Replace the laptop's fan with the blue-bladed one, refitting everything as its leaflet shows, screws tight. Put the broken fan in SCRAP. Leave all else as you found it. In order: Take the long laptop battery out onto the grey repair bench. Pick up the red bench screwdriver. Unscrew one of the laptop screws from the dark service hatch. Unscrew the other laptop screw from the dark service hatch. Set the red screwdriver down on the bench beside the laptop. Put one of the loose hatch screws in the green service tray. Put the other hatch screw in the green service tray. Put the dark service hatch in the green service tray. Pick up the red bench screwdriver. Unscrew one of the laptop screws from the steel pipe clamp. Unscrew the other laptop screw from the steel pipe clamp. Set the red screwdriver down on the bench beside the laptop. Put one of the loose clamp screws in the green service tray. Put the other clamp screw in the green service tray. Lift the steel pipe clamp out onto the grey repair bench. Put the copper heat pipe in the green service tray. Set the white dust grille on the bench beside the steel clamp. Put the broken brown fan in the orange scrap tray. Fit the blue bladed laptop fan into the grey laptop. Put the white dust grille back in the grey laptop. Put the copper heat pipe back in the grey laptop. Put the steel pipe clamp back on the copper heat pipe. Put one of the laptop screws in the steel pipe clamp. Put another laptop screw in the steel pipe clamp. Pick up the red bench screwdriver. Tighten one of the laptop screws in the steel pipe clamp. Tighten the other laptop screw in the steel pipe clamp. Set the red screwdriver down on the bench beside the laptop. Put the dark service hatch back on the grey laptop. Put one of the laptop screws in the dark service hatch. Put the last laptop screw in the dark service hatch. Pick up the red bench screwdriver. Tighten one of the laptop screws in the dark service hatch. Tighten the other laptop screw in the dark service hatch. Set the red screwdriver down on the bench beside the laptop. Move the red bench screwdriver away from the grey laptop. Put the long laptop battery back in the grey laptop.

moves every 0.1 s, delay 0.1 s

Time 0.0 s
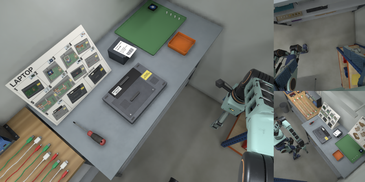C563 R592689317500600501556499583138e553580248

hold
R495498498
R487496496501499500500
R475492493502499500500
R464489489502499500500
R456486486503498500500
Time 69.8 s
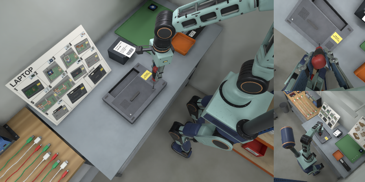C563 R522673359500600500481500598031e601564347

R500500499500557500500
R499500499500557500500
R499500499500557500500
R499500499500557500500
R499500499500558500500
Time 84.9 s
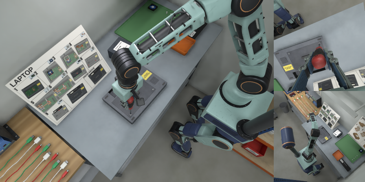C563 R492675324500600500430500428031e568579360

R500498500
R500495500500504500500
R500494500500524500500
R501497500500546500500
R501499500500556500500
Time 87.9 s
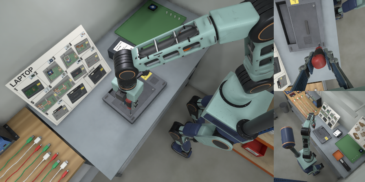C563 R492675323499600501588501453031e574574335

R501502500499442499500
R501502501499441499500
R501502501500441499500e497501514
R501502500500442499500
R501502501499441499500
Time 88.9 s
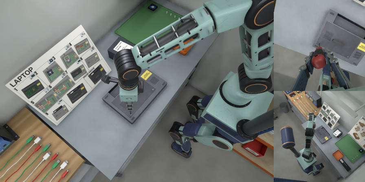C563 R493675323500600500488499599031e572574346

R500502501500441499500
R499502501500441499500
R499502501500441499500
R499502501500441499500
R499502501499442500500
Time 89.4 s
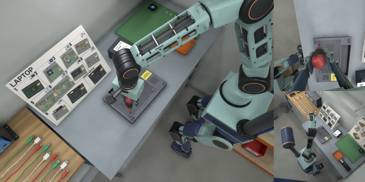C563 R493675324500600501407500536031e571576352

R499502501499442500500
R499502500500441500500
R499502500500446499500
R499502500500466499500
R500502501499486500500
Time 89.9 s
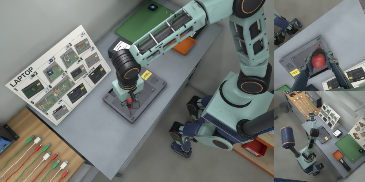C563 R492675324500600501422500437031e568579359

hold
hold
R499498500
R499495500500504500500
R500494500500524500500
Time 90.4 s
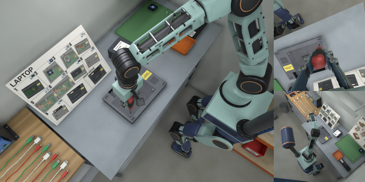C563 R492675324500600500430500428031e568579360

R501497500500545500500
R501499500500555500500
R502500500500557500500
R501500500501558500500
R501500500501557500500
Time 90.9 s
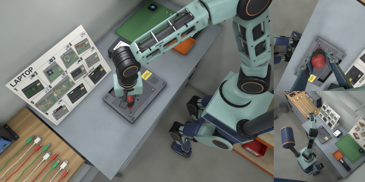C563 R493673324500600500400500498031e571576354

R501499499500558500500
R501499499500558501500
R501500499500558500500
R500500499500558500500
R499500500500557500500
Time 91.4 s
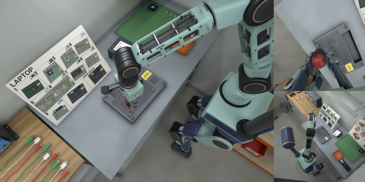C563 R493673323500600500452500588031e573574347

R500500499501557501500
R500500499501558501500
R500499499500557500500
R499499499500557500500
R499500500500557500500
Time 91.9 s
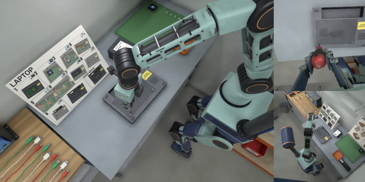C563 R493673323500600500555500584031e574574342

R499500500500557501500
R499499500500557501500
R499499500501558500500e500501495
R499500500501557500500
R499501501500557500500
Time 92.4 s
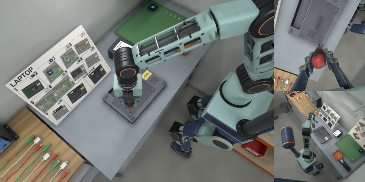C563 R492673323500600500600500491031e574574338

R500500500500554501500
R500503500500534500500
R500506500500508500500
R500506500500478500500
R501503499500455500500
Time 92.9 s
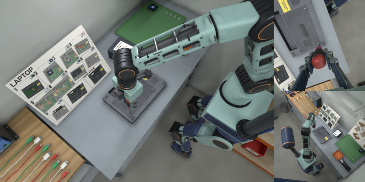C563 R492675323500600500570500428031e574574335

R501502500500444499500
R501502500499442499500
R501502501499442499500
R501502500500442499500
R501502500500442499500
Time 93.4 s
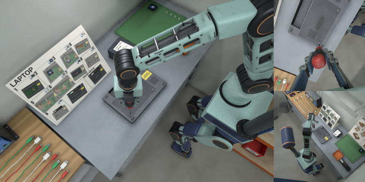C563 R492675323499600500599501517031e573574339

R501502501500441499500
R501502501499442499500
R501502501500441499500
R501502501500441499500
R500502502500441499500
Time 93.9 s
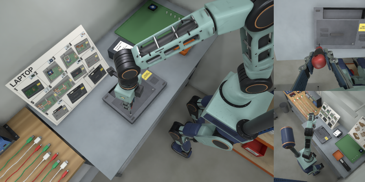C563 R493675323500600500532500595031e573574344

R500502502499443499500
R500502501500441499500
R500502501500441500500
R500502501500442500500
R499502501500441499500
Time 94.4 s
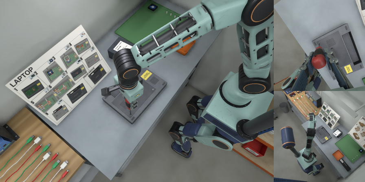C563 R493675323500600500431499573031e572575350

R499502501500441499500
R499502501500442499500e494507518
R499502501499442499500
R499502501499441499500
R499502500500446499500
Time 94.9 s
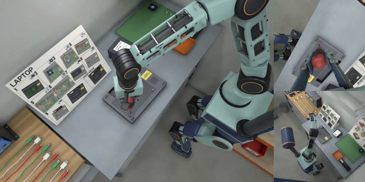C563 R492675324500600500404500472031e569578357

R500501500500466500500
R500501500500487500500
hold
hold
R500498501
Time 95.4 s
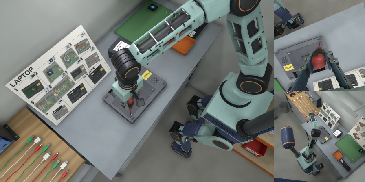C563 R492675324500600501430500428031e568580361

R500495501499504500500
R500494501500524500500
R500497501500546500500
R501500499500555500500
R501500500500557500500
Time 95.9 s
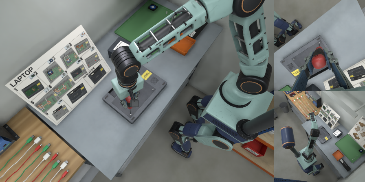C563 R492673324500600500410500457031e569578359

R501499500501558500500
R501499500501558500500
R501500499500558501500
R501500499500558501500
R501499499500557500500
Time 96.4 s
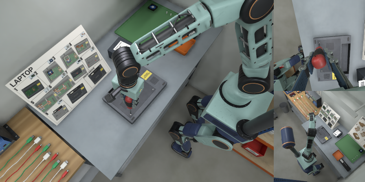C563 R493673324500600500419500559031e572575351

R500500499500557500500
R500500499500557500500
R500500499500557500500
R500499499500557500500
R500499500501557500500
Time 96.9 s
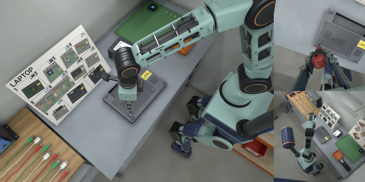C563 R493673323500600500515500599031e573574345

R499500499501557501500
R499500499500558501500
R499500500500557500500
R499499500500558500500
R499500500501558500500
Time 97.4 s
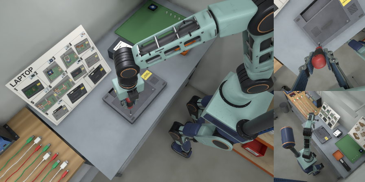C563 R493673323500600500594500534031e574574339

R500500500501557501500
R500500500500557501500
R499500500500554500500
R499504501500533500500
R500507500500508500500
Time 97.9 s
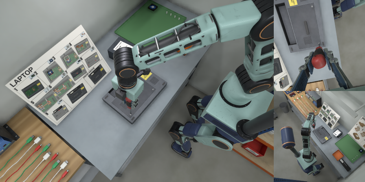C563 R492673323500600500575500434031e574574335

R501505500500478500500
R501502499500454500500
R501502500500444499500
R501502500500442499500
R501502501500442499500
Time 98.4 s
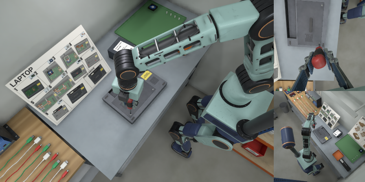C563 R492675323499600500597501474031e574574336

R501502501500441499500e497501514
R501502501500440499500
R501502501500441499500
R501502501500442499500
R500502501500441499500
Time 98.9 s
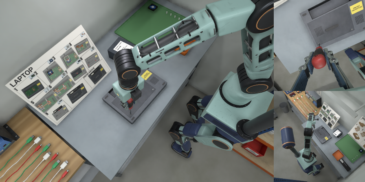C563 R493675323499600500568500573031e573574342

R500502502500441499500
R500502502500441499500
R500502501500442499500
R500502501500441499500
R500502501500442499500
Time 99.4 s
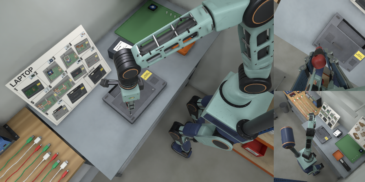C563 R493675323500600500467500595031e572575348

R500502501499441499500
R499502501499441499500
R499502501500441499500
R499502500500441500500
R499502500499441500500
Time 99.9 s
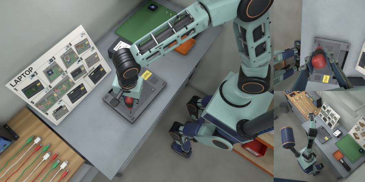C563 R493675324500600500401500516031e570577354

R499502500499441499500e493509519
R499502500500446499500
R500502500499466500500
R500502501499487500500
hold
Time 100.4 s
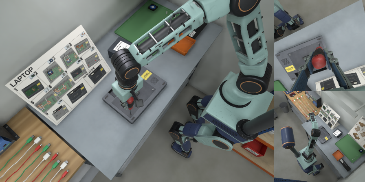C563 R492675324499600500429500430031e568580362

hold
R500498500
R500495500500503500500
R500494500500523500500
R500497501500546500500
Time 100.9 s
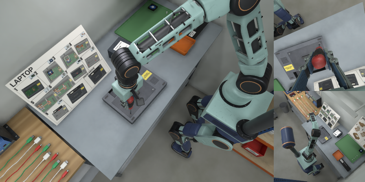C563 R492674324500600500429500430031e568580362

R501499500500556500500
R501500500500557500500
R501500500500556500500
R501500500501558500500
R501499499501558500500
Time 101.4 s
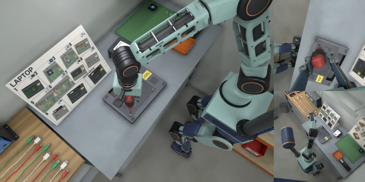C563 R493673324500600500402500519031e571577354

R501499499500558501500
R501500499500557501500
R501500499500557500500
R500499499500557500500
R500499499500558500500
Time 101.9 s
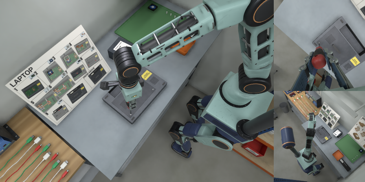C563 R493673323500600500471500596031e573575347

R499500499500557500500
R499500499501558500500
R499500499501557500500
R499500499501557501500
R499500500500558501500
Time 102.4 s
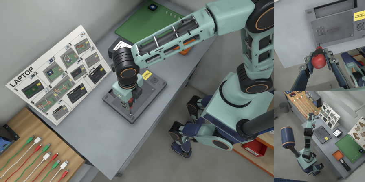C563 R493673323501600500571499570031e573574342

R500500500500558501500
R500499500500557500500
R499499500500557500500
R498500501501557500500
R499501501501554500500
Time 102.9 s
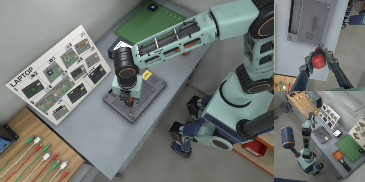C563 R492673323500600500595500470031e574574337

R500504500500534501500
R500506500500508501500
R501504500500478500500
R501502499500454499500e497500511
R501502500500443499500
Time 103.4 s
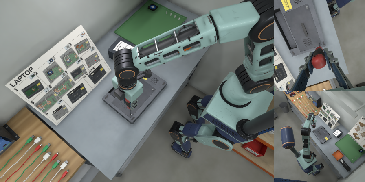C563 R492675323499600500578501437031e574574335

R501502501499442499500
R501502501499442499500
R501502500500443499500
R501502500500441499500
R501502501500442499500
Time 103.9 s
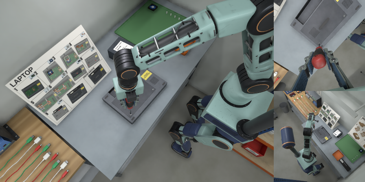C563 R493675323500600500593500538031e573574341

R501502501499442499500
R501502501500442499500
R501502501500442499500
R500502501500442499500
R500502502499442499500
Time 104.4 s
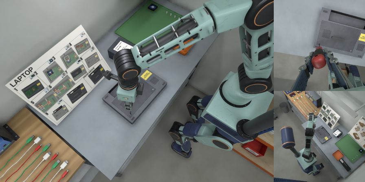C563 R493675323500600501510500599031e572574346

R500502502499442499500
R500502501500442499500
R500502500500442500500
R499502501500442499500
R499502501500442499500e494507517
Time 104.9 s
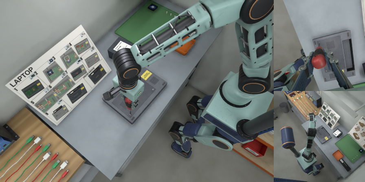C563 R493675324499600500417499555031e571576352

R499502500500442499500
R499501500499443499500
R499501500499442499500
R499501500499446500500
R500501500500466500500
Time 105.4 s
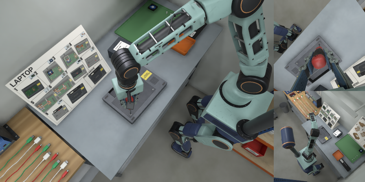C563 R492675324500600500412500452031e568579360

hold
R500501500500498500500
hold
hold
R500497500
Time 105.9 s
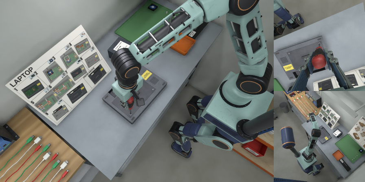C563 R492675324500600500430500428031e567580362

R499492500501500500500
R498486498507503500500
R498486496514506499500
R497494493525510501500e478509465
R495503491534514504500
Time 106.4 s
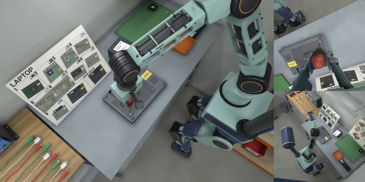C563 R492670323501599510427507432031e566580357

R493517488539516511500
R493529485541516518500
R493537484539510526500
R494541482536502532500
R497541477530488533500e492541436
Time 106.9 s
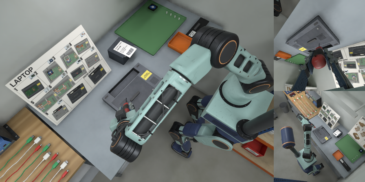C563 R489681317491569572408523467031e550595324

R501540472526475530500e500538442
R504539470521466523500e505534449
R506541469518463517500e507536454
R506542475512471510500e504539465
R505541485506482506500
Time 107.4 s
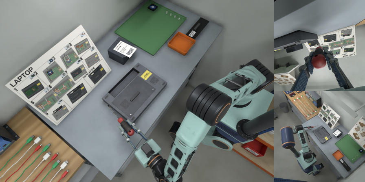C563 R489703302433515573426499433031e549616294

R502531494502491503500
R501520498
R500509500
hold
hold
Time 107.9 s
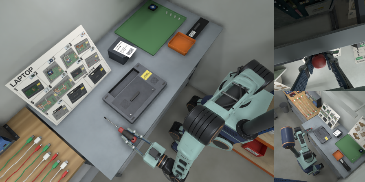C563 R490717298421507561439499421031e549630286

hold
hold
hold
R501501500501500500500
R501503500
R500505500
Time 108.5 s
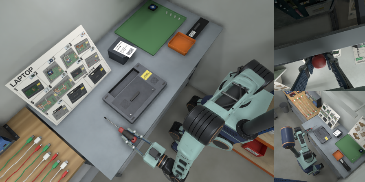C563 R490717298421507561439500421031e549630286

R499505500
R500505500
R500505500
R500500500
hold
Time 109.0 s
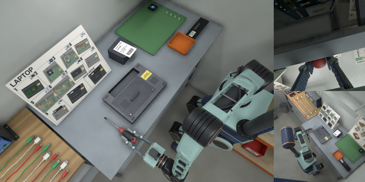C563 R490719298421506561439500421031e549632286

hold
hold
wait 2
R500500500500500500521
hold
hold
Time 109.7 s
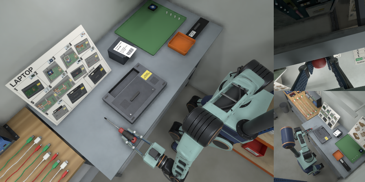C563 R490719298421507561439500421035e549632286

hold
hold
R500494500
R500485500500500499500
R499472504501501495500
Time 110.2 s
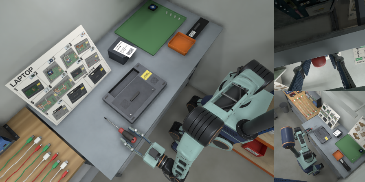C563 R490717298421507561439500421052e549631286

R498461509503502490500
R496455518505503480500
R494458528507504468465
R499465539503510461500
R508474545497518460500e509454560
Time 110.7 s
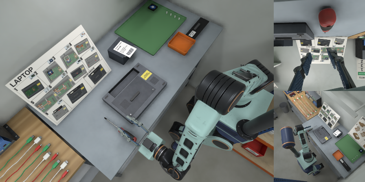C563 R488697308431530566441529425049e553604301

R519482546488526464500e504470556
R527489545481532471500
R530493541477536481500
R531496538475539491500
R529497535476541502500
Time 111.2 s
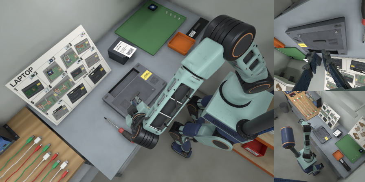C563 R501689331496575566427543447018e557586330

R525498531480543510500
R522498526485545515500
R518499522489544517500
R515499519492545518500
R513500516495545519500
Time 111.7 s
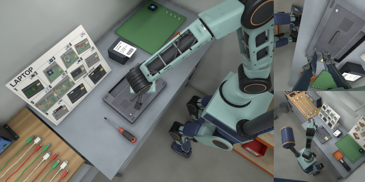C563 R513687346514594532401511510017e571575347

R510500514497545518500
R509500512498546518500
R508501512497546517500
R509502511496545516500
R508503511495546515500
